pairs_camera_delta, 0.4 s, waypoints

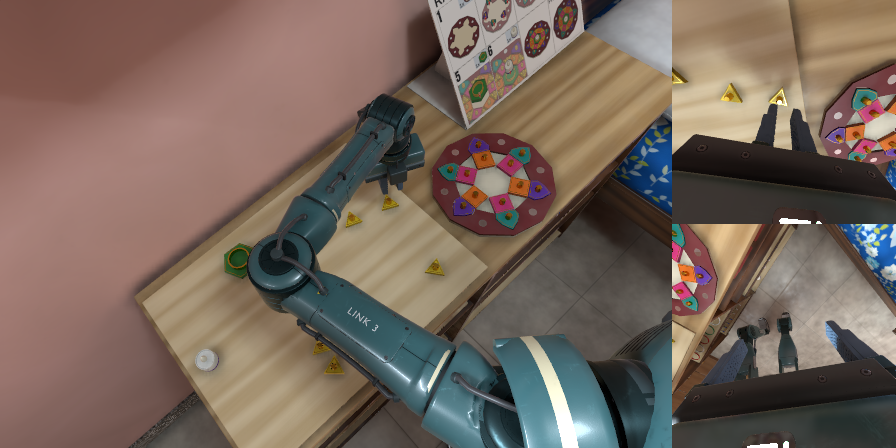R 592 -77 653, 11 44 89, 99 -10 -8, 110. L 110 -77 882, 12 43 89, 96 -28 1, 20. Base. Camera 1668, -11 -44 -89

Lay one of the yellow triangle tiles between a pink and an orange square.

R: position x=+0 y=+0 z=+0 | L: position x=-6 y=+7 z=+10 rotation rx=+0.0 ry=+0.0 rz=+0.4 | base forward=+0 left=+0 turn_left=+0.0
